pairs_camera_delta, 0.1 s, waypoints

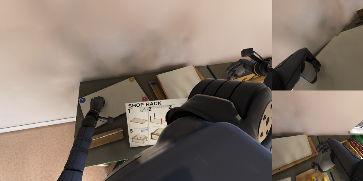R 457 -75 597, -21 45 87, 46 -74 50, 42, tips 15 18 124, 21 75 125, 4 76 125, -12 76 122, -28 78 109. L -219 83 814, 1 9 100, -3 100 -9, 0, tips 21 -44 80, 18 -48 125, 6 -43 74, -10 -40 66, -22 -38 60. Base. Head -40 56. Camera 767, 0 -55 -83

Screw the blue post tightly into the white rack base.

R: position x=+79 y=+51 z=+32 rotation rx=-4.3 ry=+8.1 rz=-2.7 grip=+1 thumb thumb_x=+0 thumb_y=+0 thumb_z=+0 index index_x=+0 index_y=+0 index_z=+0 middle middle_x=+0 middle_y=+0 middle_z=+0 ring ring_x=+0 ring_y=+0 ring_z=+0 little little_x=+0 little_y=+1 little_z=+0 | L: position x=+0 y=+0 z=+0 rotation rx=+0.0 ry=+0.2 rz=-0.3 thumb thumb_x=+1 thumb_y=-1 thumb_z=+0 index index_x=+0 index_y=-1 index_z=+0 middle middle_x=+0 middle_y=+0 middle_z=+0 ring ring_x=+0 ring_y=+1 ring_z=+0 little little_x=+0 little_y=+0 little_z=+0 | base forward=+0 left=+0 turn_left=+0.1 | head pan=+0.2 tilt=+0.0
